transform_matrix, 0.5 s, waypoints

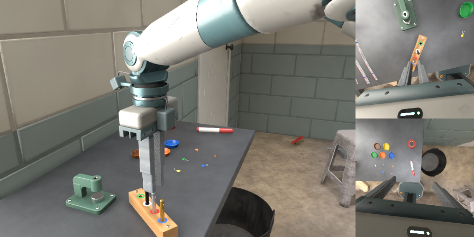R 574 4 357, 0 0 -100, 0 -100 0, 128. L 476 573 99, 0 0 -100, 0 -100 0, 19. Camera 174 1002 410, 47 -82 -32, -87 -49 -1
right matrix: 1.000 -0.001 -0.002 0.574 -0.001 -1.000 -0.002 0.004 -0.002 0.002 -1.000 0.357; gripper: 0.128
left matrix: 1.000 0.000 0.001 0.476 0.000 -1.000 0.002 0.573 0.001 -0.002 -1.000 0.099; gripper: 0.019

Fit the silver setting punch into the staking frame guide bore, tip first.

right matrix: 1.000 -0.001 -0.001 0.574 -0.001 -1.000 -0.001 0.004 -0.001 0.001 -1.000 0.356
left matrix: 1.000 0.000 0.005 0.476 0.000 -1.000 -0.030 0.573 0.005 0.030 -1.000 0.073
